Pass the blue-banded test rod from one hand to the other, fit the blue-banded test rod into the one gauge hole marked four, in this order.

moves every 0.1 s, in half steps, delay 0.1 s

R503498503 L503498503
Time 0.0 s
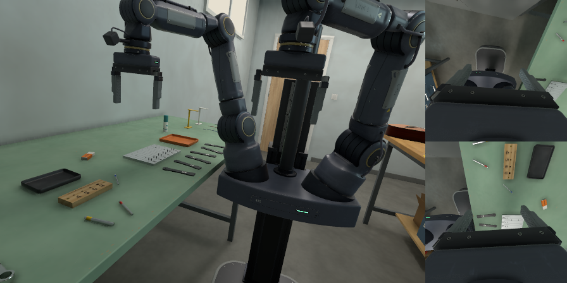C515 R452524406500600500404500529110e504461465 L541517369500600500404500530110e613461401

R502498504497498500500 L496502504499502501500
R500498506497496500491 L483508509497504503496
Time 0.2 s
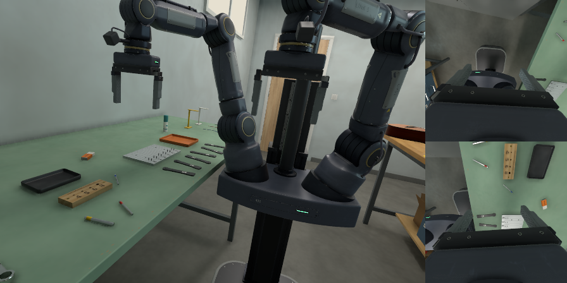C515 R452524406500600499404500529110e504461465 L541518369500600500405500530110e612461401

R496498510492492500500 L461520519493508505500
R491498516487488499486 L439532529489514509497
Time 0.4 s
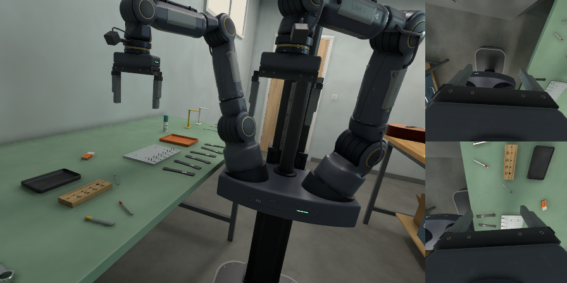C515 R452524407500600497403501526101e505461466 L536520370498600497405499533106e610461401

R490496523484486499500 L424538536488518511500
R490496523483484501493 L417542538486518512497
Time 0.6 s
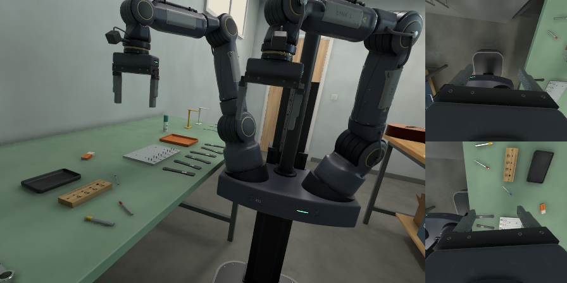C515 R450524409501600491402503521094e508461468 L528524374494600493408497539103e606462402

R487496523482484500500 L414542538485518514500
R489496525483482498492 L413544540485520514497
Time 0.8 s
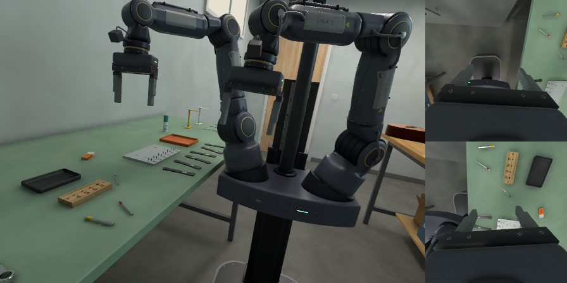C515 R449524411501599486401504516087e509460468 L521528377491599490410496544100e603463402

R489496525482482500500 L410544540485520514500
R490496523483484501493 L411542539485518514497
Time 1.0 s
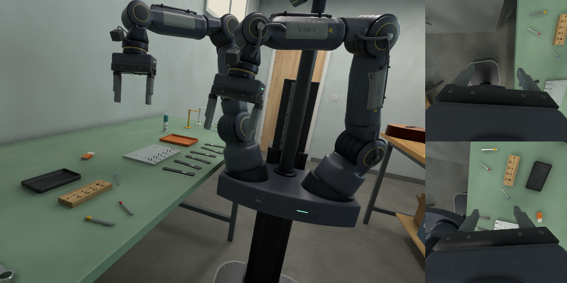C515 R447524414504598478400505507079e511460470 L509534382484597484415495552097e595465405

R490494523483484501500 L411542541485520514500
R490496523483484498493 L413542540485520514497
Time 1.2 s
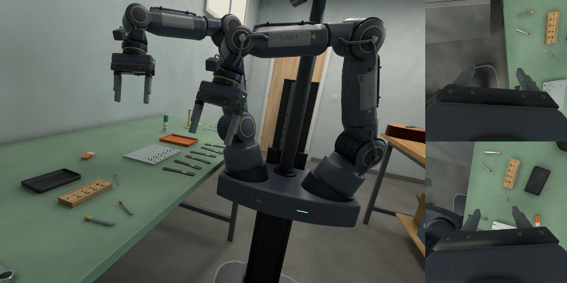C515 R446523417505596472400506501072e512460470 L499539387479596480419494558094e588467407

R489496525482482500500 L410542540485520514500
R489496525482482500492 L410542540485518514497
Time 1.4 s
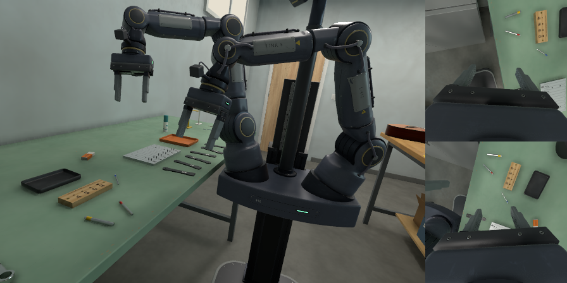C515 R444523419508594466400506494065e512460470 L489543391473593477424494565091e581471409

R490494523483482498500 L413542540485518514500
R490496523483484498493 L411542541485520514496
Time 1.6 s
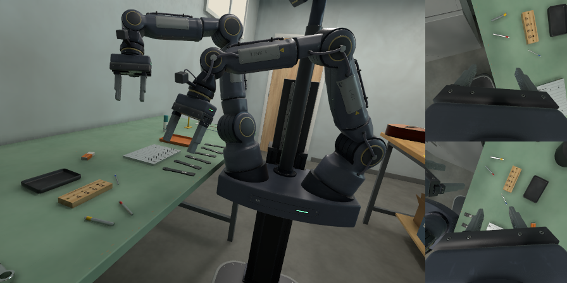C515 R443523422511591461401506487057e511460469 L479548395467591474429494570088e575475412

R490496523483484501500 L410540540485520514500
R491496525483484501493 L411540539485520514497
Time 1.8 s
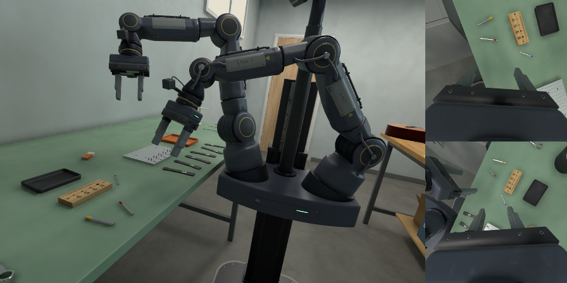C515 R441523424513589455402505481050e510460468 L469553400461588472435495575084e568480416

R491496525483482498500 L413540540485520514500
R490496526483482498492 L410542540485520514500
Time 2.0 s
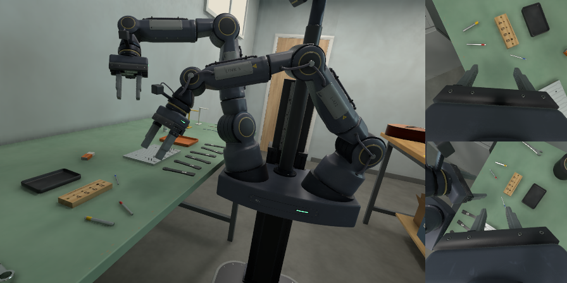C515 R440522427517585451404504474043e507460466 L460558404455585471440496580081e561486419

R490494523482482500500 L414542538487518515500
R491494525482484500496 L420544532488516513500
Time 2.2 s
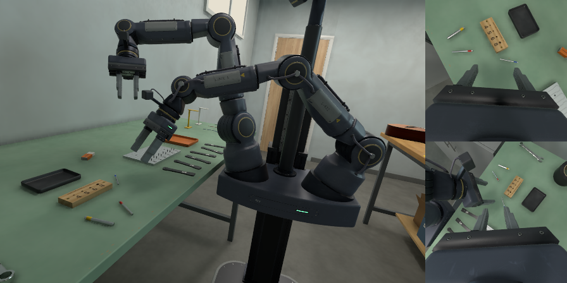C515 R439522429520582446406502467035e505461464 L450563409449581470446498584081e555494422

R491496522484486499500 L437542522489512509500
R494496519487486499500 L458542511495508506497
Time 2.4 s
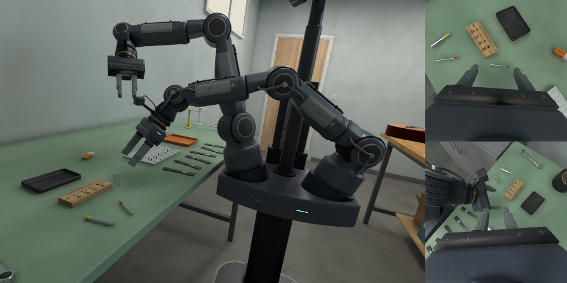C515 R437522432524578443407500462031e501462462 L443568411446578469450500587081e551502425

R498496511492490500500 L478530504497504503500
R500498506496496499500 L493514499
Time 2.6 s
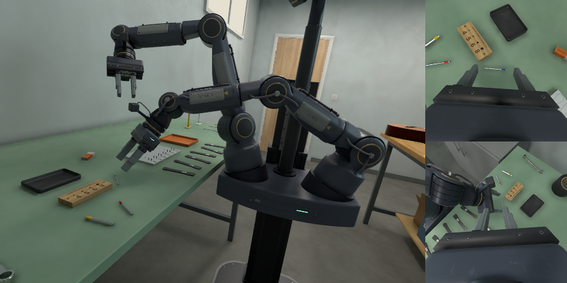C515 R437521433526576441409499458031e499463461 L440572412444577470452500588081e548506425

L499504499
R503498503
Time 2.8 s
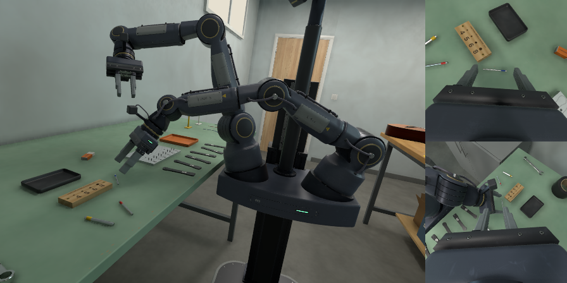C515 R437521433527576440409499458031e498463461 L439572412444577469452500588078e548507425

hold
hold
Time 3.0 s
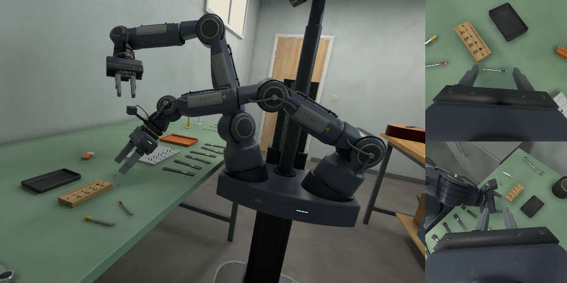C515 R437521434527576440409499458031e498463461 L439572411444577469452500588078e548508425

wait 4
R506498500 L504496501
R507496501 L507496501
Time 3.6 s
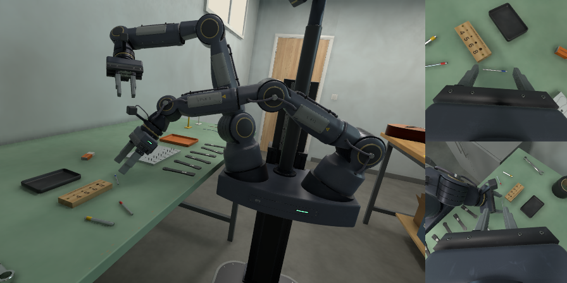C515 R437521434527576441409499458031e498463461 L439572411444577469452500588078e548507425

hold
hold
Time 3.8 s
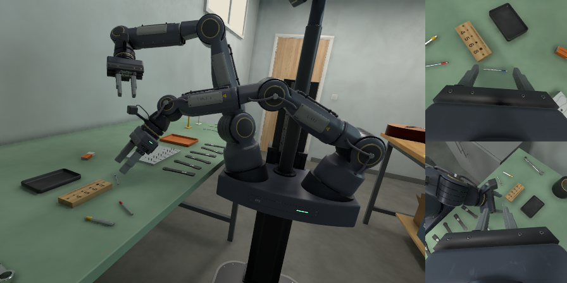C515 R437521434527576441409499458031e499463461 L440572411444577469452500588078e548507425

hold
L500506500
L497514497
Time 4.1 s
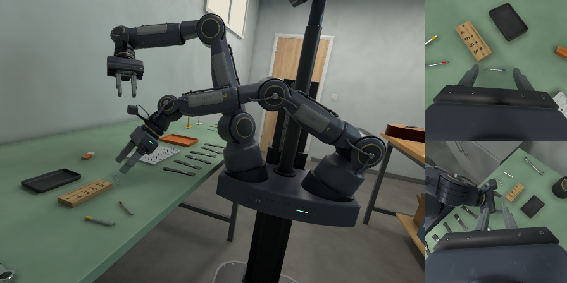C515 R437521434527576441409499458031e499463461 L440572411444577469452500588078e548507425

L493526493
L490534493500502503500
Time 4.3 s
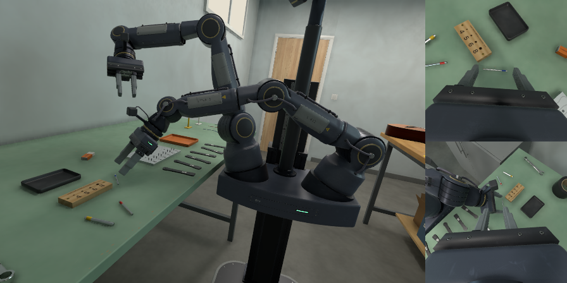C515 R437521434527576440409499458031e499463461 L439574411444577469452500588078e547510425

L491534495
L494524495500500500500
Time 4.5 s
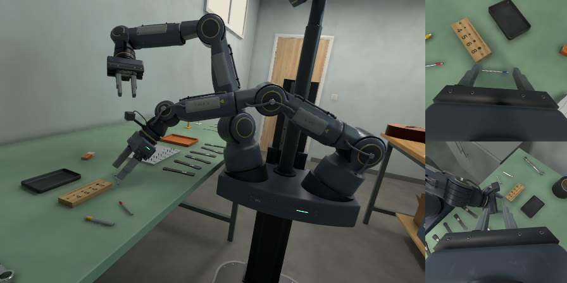C515 R437521434527576441409499458031e499463461 L437579410443577470453500588078e546513424

L497514497
L500506500
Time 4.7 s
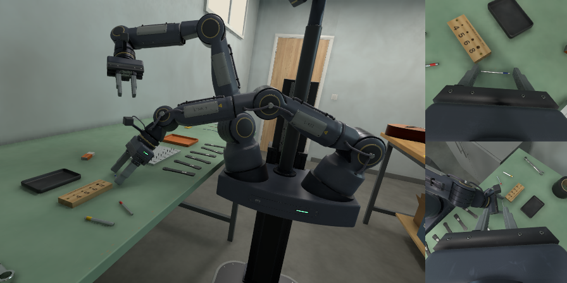C515 R437521434527576441409499458031e499463461 L436581410444577470452500588078e545515424

hold
hold
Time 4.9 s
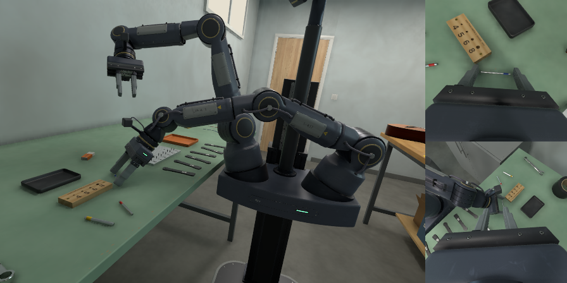C515 R437521434527576440409499458031e499463461 L436581410444577469452500588078e545515424

hold
L503504500500500500460
L503504500500500500460
L501504501501502501460
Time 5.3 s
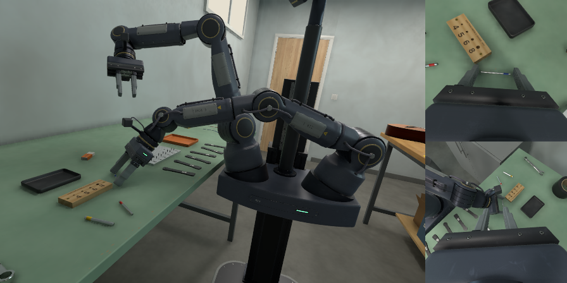C515 R437521434527576440409499458031e499463461 L436581410444577469452500588078e545515425

hold
L501504501500500500460
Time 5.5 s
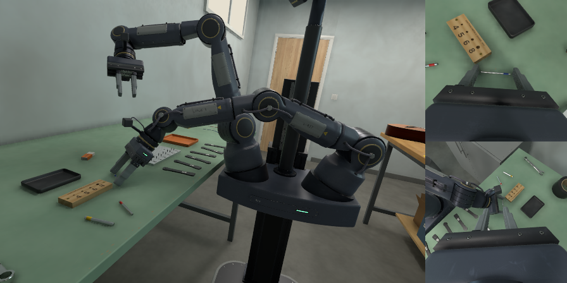C515 R437521434527576440409499458031e499463461 L436581410443576469453500588069e545515424

L503504500500500500490
L503504500503500500490
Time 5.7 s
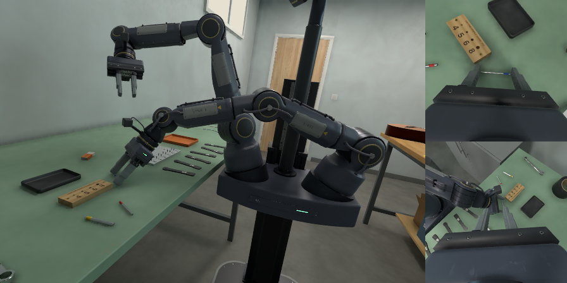C515 R437521434527576440409499458031e499463461 L436581410443576469452500588069e545515425

L503504500501500499490
hold
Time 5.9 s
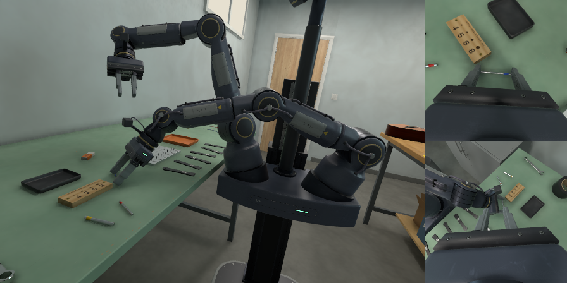C515 R437521434527576440409499458031e499463461 L436581410443576470453500588069e545515424

hold
L504504501
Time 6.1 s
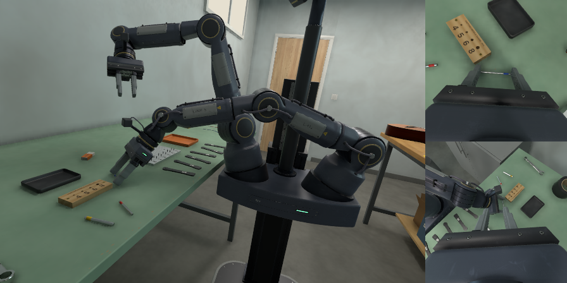C515 R437521434527576440409499458031e499463461 L436581410443577469453500588069e545515424

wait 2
L504496501
R503500500 L504488501
R503502497 L504474498504500501500
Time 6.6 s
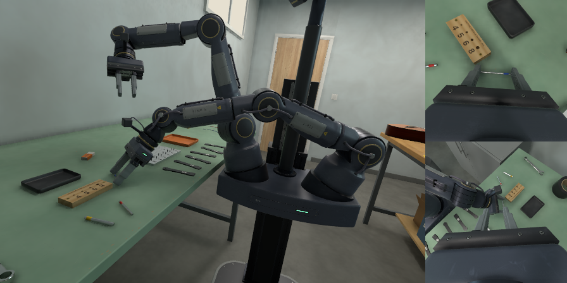C515 R437521434527576440409499458031e499463461 L436581410444577470453500588069e545515424

R501506493 L503464497509502505500
R501512487 L503464494517502508500
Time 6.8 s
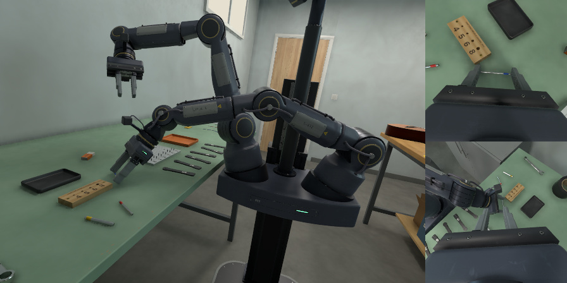C515 R437522433527576440409499458031e498463461 L436578409443577471453498588069e546512423

R500518482 L504472493525504509500
R500524476 L502476489530504511500
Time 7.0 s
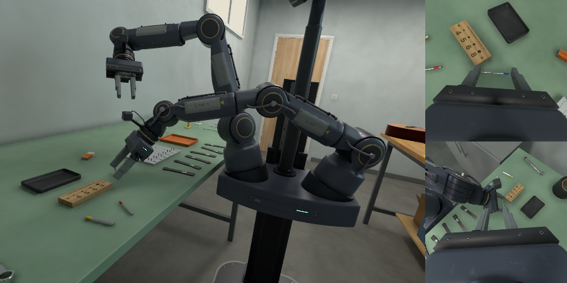C515 R437523432527576440409499458031e498463461 L436574409441577477454490588069e548509418

R502526474 L504480487535504512500
R500526476 L505480488536506514500
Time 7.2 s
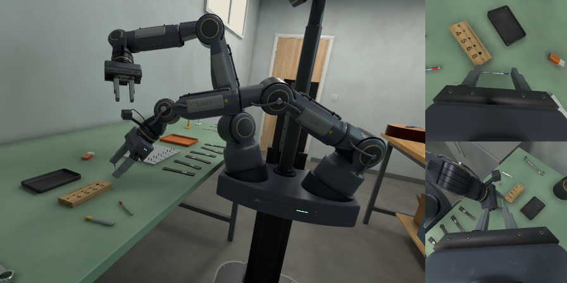C515 R436526429527576441409499458031e497463460 L436572407437577487456478587069e550506411

R500526476499500501500 L505478488535506512500
R500524476 L504478490535506512500
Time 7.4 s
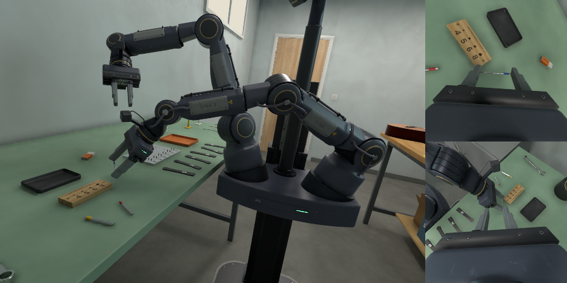C515 R436529427527576441409499458031e497463460 L436571406434575496458467585069e551505407

R500524476 L504478490535506512500
R500526476 L504476487533504514500
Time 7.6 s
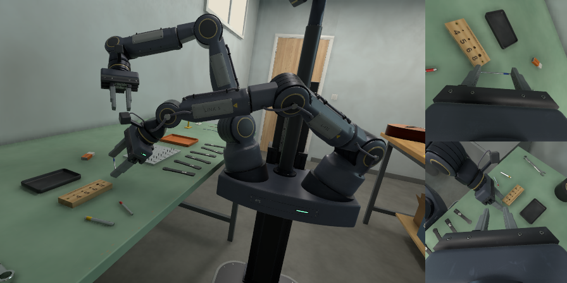C515 R436532423527576440409498458031e495464459 L437568405430571510462452579069e554507395

R500526476 L504478487533504514500
R500524476 L504478490536506514500
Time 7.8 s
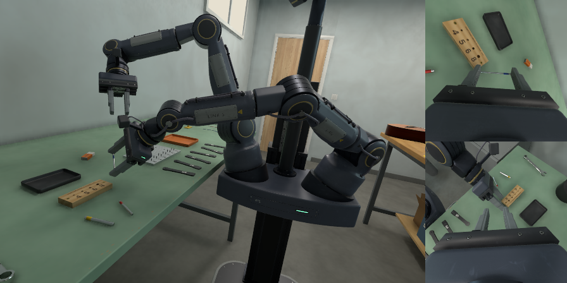C515 R436535420527576440409498458031e494465458 L437566403427565519466441573069e557509388

R500524476 L505476488535506512500
R500526476 L505474486533506514500
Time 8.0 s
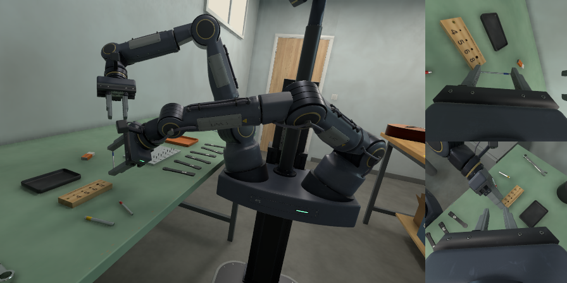C515 R435537418527576440409499458031e493465457 L437564402425561527469432567069e558511384

R500524479 L505476488533506514500
R499526477 L505476488536504514500
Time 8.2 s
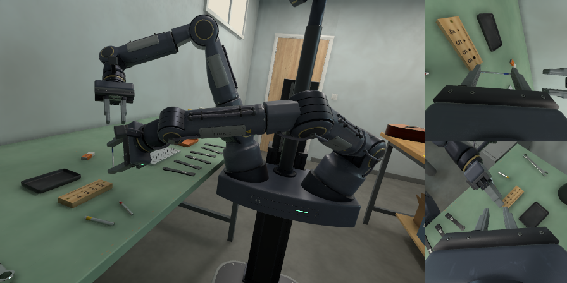C515 R435541415527576440409498458031e491466456 L437561400422551537475421556069e561519375

R500524476 L505474488535504512500
R502520480 L505476488527504511500
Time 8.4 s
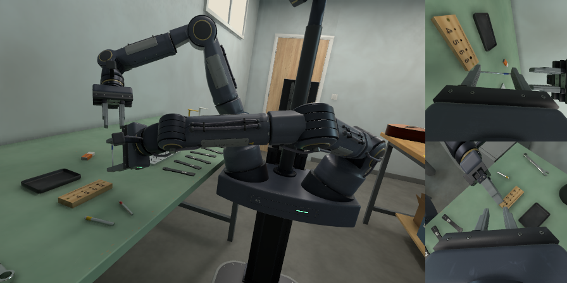C515 R435544412527576440409498458031e490466455 L437558399421542545480413545069e562524371

R502516486 L504482490523504510500
R501508493 L504490496514502505500
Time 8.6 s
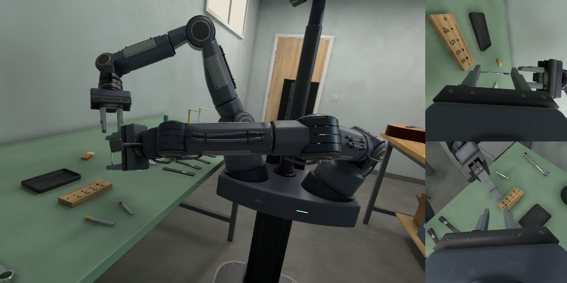C515 R434547410527576440409499458031e489467454 L438556397420534550484408537069e563529369

R501502496 L504494498506500503500
hold
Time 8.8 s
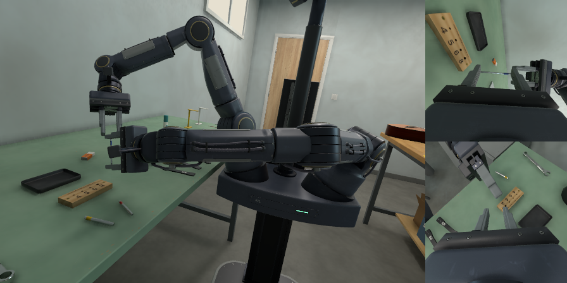C515 R434547409527576440409498458031e488467453 L438555397420530552486407533069e563530369

hold
hold
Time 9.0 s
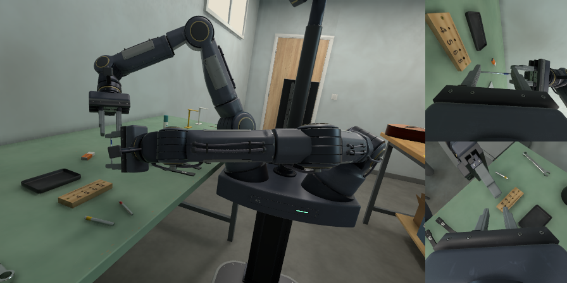C515 R434547409527576440409498458031e488467453 L438555397420530552486406533069e563530369

hold
R506502497500500500497
R508508491
R512516481
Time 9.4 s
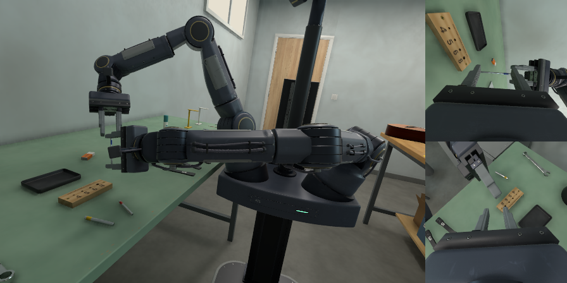C515 R435548408527576440409498458031e488467453 L438555397420530552486407533069e563530369

R516522474
R515526471500500500492
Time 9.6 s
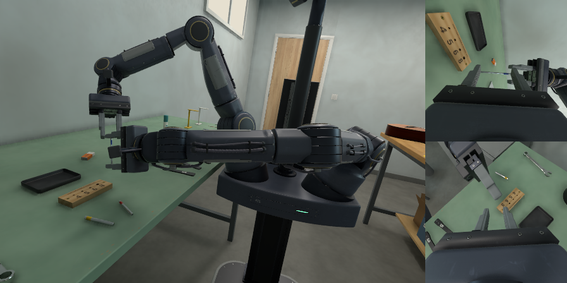C515 R436550405527576440409499458028e488468452 L438555397420530552486407533069e563530369

R515524471500500500489
R513520477
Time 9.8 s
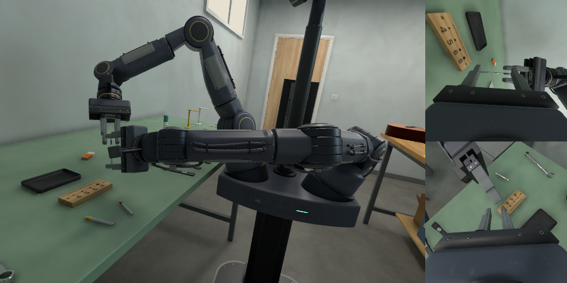C515 R437553402527576440409499458017e487468451 L438555397420530552486407533069e563530369

R512518484
R508512491
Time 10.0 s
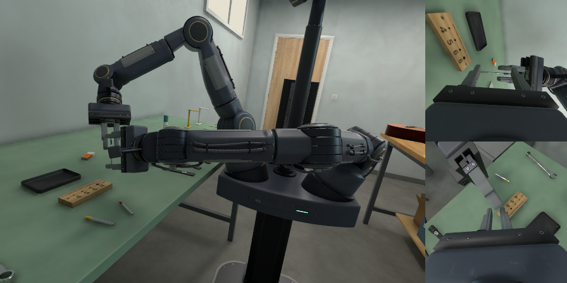C515 R438556400527576440409499458017e487468451 L438555397420530552486407533069e563530369

R505506494
hold
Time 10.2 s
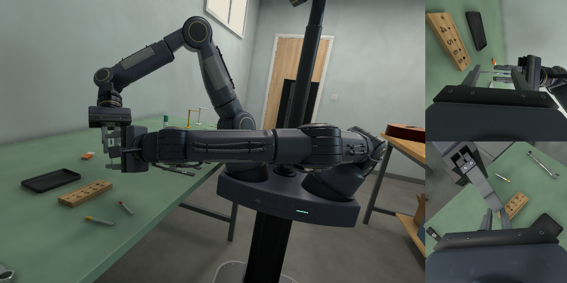C515 R439557399527576440409499458017e486469450 L438555397420530552486407533069e563530369

hold
R503498503501500501483
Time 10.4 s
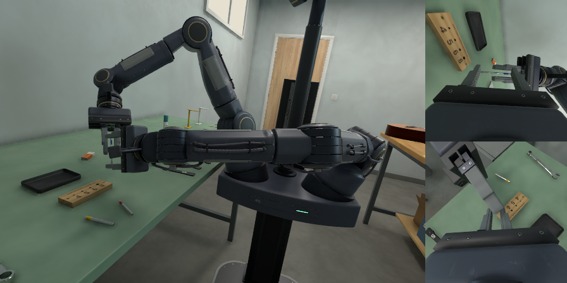C515 R439557398527576440409499458017e486469450 L438555397420530552486407533069e563530369

hold
R503498500500500500500
